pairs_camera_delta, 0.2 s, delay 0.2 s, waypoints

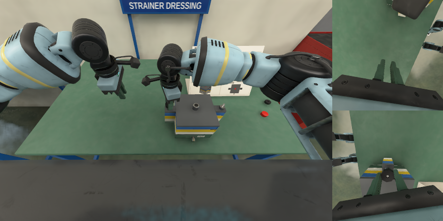R 13 -29 499, 0 58 82, -27 -79 55, 33. L -175 -67 445, 1 45 89, 1 89 -45, 16. Base. Head 0 54. Camera 568, 0 -58 -81

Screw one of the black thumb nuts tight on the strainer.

R: position x=+0 y=+0 z=+0 rotation rx=+0.0 ry=+2.3 rz=+3.3 grip=-6 | L: position x=+1 y=+1 z=+0 rotation rx=-0.1 ry=+0.0 rz=-0.4 | base forward=+0 left=+0 turn_left=+0.0 | head pan=-0.1 tilt=+0.0
